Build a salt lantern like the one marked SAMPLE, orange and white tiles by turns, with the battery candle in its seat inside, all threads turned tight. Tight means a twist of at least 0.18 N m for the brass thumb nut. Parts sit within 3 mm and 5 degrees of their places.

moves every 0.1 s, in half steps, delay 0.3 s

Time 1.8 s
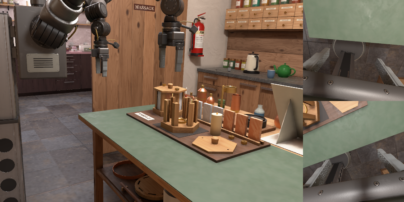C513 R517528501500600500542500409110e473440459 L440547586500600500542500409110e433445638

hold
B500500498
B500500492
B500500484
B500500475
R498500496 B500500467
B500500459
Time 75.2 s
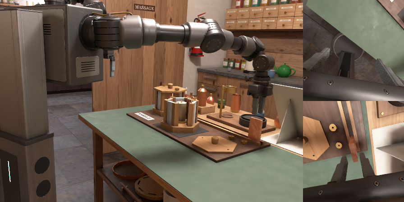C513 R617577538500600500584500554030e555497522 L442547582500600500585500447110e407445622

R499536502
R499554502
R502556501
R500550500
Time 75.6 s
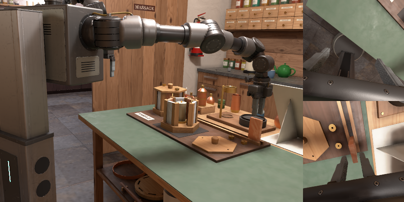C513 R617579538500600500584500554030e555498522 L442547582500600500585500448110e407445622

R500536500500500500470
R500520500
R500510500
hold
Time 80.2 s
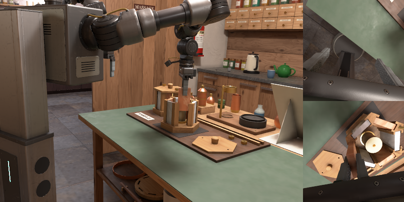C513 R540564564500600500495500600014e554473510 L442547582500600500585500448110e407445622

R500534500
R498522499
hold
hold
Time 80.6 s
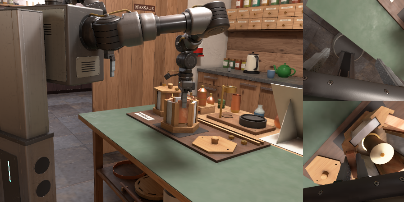C513 R540581564500600500495500600014e556482513 L442547582500600500585500448110e407445622

hold
R500502500500500500516
hold
hold
hold
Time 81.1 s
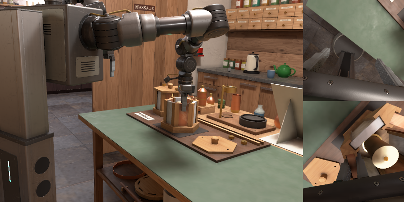C513 R540583564500600500495500600014e556484514 L442547582500600500585500448110e407445622

hold
hold
R500480500
R500460500
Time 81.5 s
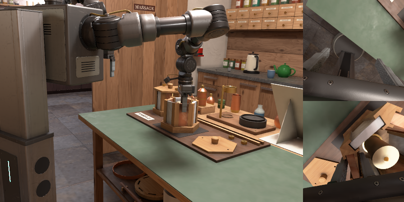C513 R540584564500600500495500600030e556484514 L442547582500600500585500448110e407445622

R500430500
R500416496
R512420481
R527446461499500502524e499472450
R553482432
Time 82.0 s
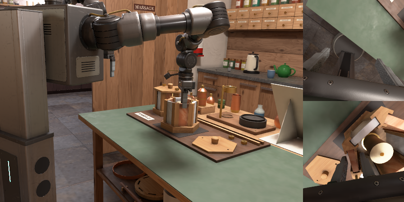C513 R540577564500600500495500600030e556481512 L442547582500600500585500448110e407445622

R572512408
R583542392
R581558390
R575574396
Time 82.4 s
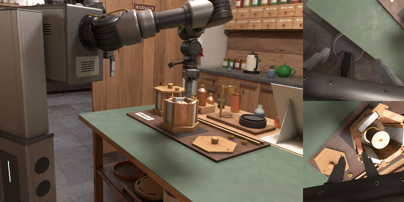C513 R545565558500600500495500600047e556475501 L442547582500600500585500448110e407445622

R569582406
R558588423499500497500e494558449
R544586442e496552465
R524572466e499542483
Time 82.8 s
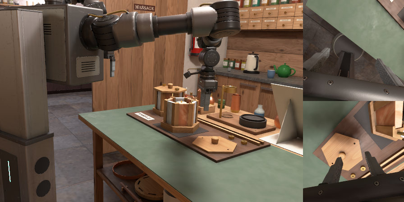C513 R561576537499600500495500600054e557485481 L442547582500600500585500447110e407445622

R510550488e501528498
R502524501e500514504
Re501506503
hold
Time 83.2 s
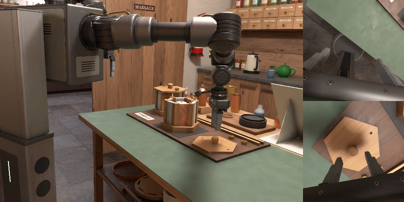C513 R571592525499600500495500600054e556495473 L442547582500600500585500448110e407445622

hold
R498500499
R497508501
R497520501
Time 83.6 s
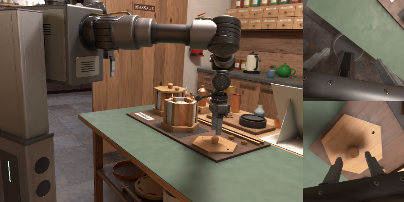C513 R571595525500600500495500600054e556497473 L442547582500600500585500448110e407445622

R500536500
R500544500
R500544500
R500534500
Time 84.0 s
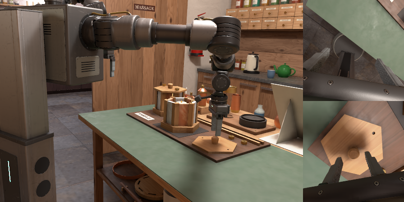C513 R571597525500600500495500600054e556498474 L442547582500600500585500448110e407445622

R500522500500500500460e500514504
R499512502500500500460e498510499
R498506499500500500460e500508500
R500502500500500500460
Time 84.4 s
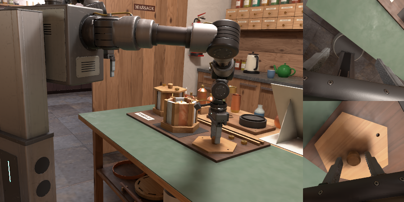C513 R571605525500600500495500600054e557501477 L442547582500600500585500448110e407445622

R500500500500500500469
hold
hold
hold
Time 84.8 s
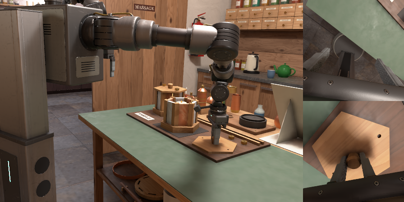C513 R571607525500600500495500600030e557502477 L442547582500600500585500448110e407445622

hold
R500482500
R500460500
R499422502
R496390502
R490368515
R482362531e499452502
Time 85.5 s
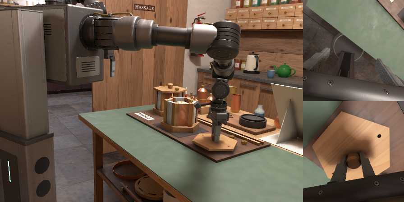C513 R571602525500600500495500600030e557501476 L442547582500600500585500448110e407445622

R468372558e505434536
R457384579e507418564
R446406596e504406588
R439418611e500412602
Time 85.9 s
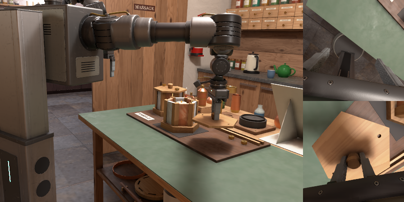C513 R569581527500600501495499600030e556494471 L442547582500600500585500448110e407445622

R433438616e495430613
R429454623e490446621
R430474626e484460627
R432490623e478476628
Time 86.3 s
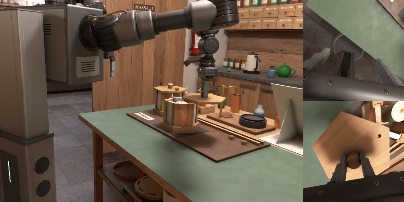C513 R558560547500600500495500600030e556478486 L442547582500600500585500448110e407445622

R440512606e479492612
R453528582
R473536547
R490532520
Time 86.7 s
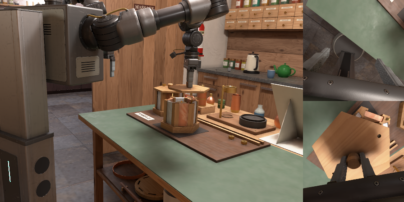C513 R545555571500600499495501600030e553470511 L442547582500600500585500447110e407445622

R498520503
R500508500
R500500500
hold
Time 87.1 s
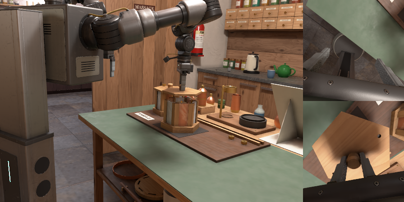C513 R539561580500600499495501600030e551472524 L442547582500600500585500448110e407445622

hold
R500506500
R500514500
R498518499
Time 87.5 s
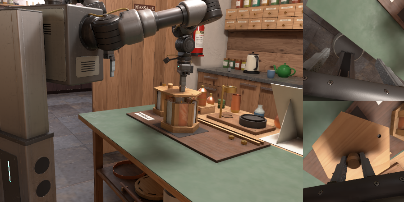C513 R539562580500600500495500600030e551473524 L442547582500600500585500448110e407445622

R498514499
R498512499
R500510500
R500508500
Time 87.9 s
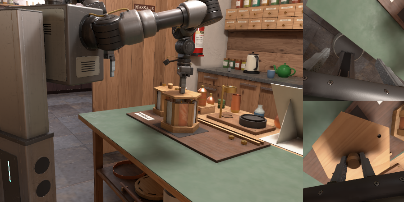C513 R539565580500600500495500600030e551474524 L442547582500600500585500448110e407445622

R500506500
R500504500
hold
hold
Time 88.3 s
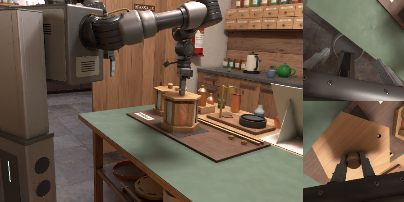C513 R539567580500600500495500600030e551475525 L442547582500600500585500448110e407445622

hold
R498506499
R498514499
R498518499
R500514500
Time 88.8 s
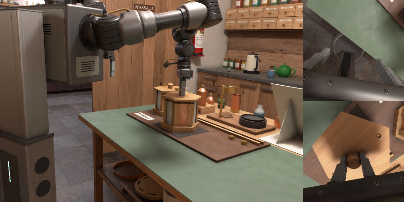C513 R540568580500600500495500600030e552476525 L442547582500600500585500448110e407445622

hold
R500502500
hold
hold
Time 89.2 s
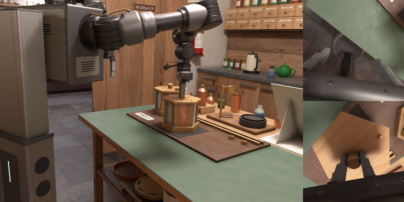C513 R539571580500600500495500600030e552478525 L442547582500600500585500448110e407445622

R500502500500500500514
hold
hold
hold
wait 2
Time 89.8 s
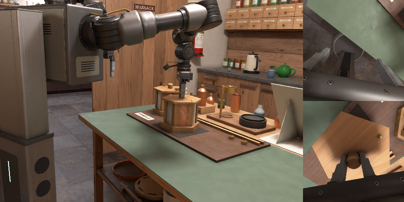C513 R539571580500600500495500600033e552478525 L442547582500600500585500448110e407445622

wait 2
R500482500
R500462500
R501438498
R507430493500498500500
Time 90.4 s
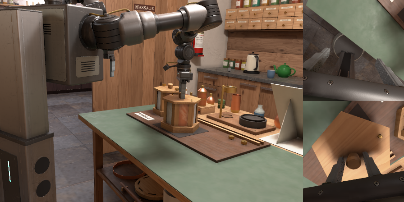C513 R539571580500600500495500600044e552478525 L442547582500600500585500448110e407445622

R529446480500490500500e499466468
R557476463500480500497e506484457
R586514446500472500500e516508441
R606542434500466500500e521526437
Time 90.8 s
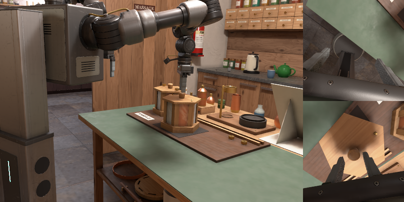C513 R540561579500600500495500600044e551473523 L442547582500600500585500448110e407445622

R614564428500464500500e520538442
R613572427501464498500
R608580431501464498500e518558457
R604584436499464497500e516568467
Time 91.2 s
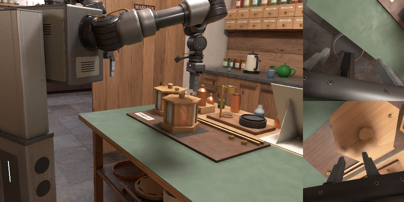C513 R552560572499600500481500598041e554473513 L442547582500600500585500448110e407445622

R602592437499466497500e513576475
R595596439501470498500e510574485
R581596447501474498500e507568497
R563588460501478498500e499566509
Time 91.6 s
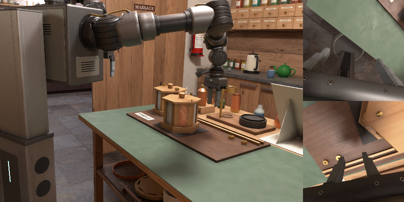C513 R573574559499600500457500591041e557483504 L442547582500600500585500448110e407445622

R537568479e500554512
R517548492501494498500
R502524501
hold
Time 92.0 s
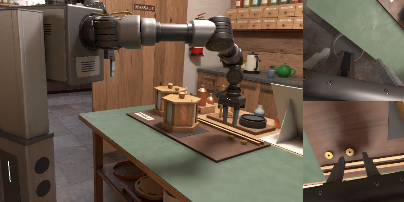C513 R593595546499600500439500579041e558497504 L442547582500600500585500448110e407445622

R499502502
hold
hold
R499510502
